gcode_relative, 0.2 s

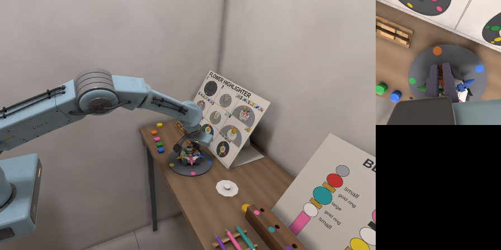R 774 2 45, 29 19 -94, 56 -83 0, 8. Base. Camera 403 -667 596, 38 77 -51, 90 -43 3

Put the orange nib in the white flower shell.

G91 G1 X0.0 Y-0.1 Z-2.8 A0.0 B0.0 C0.0 S5.2
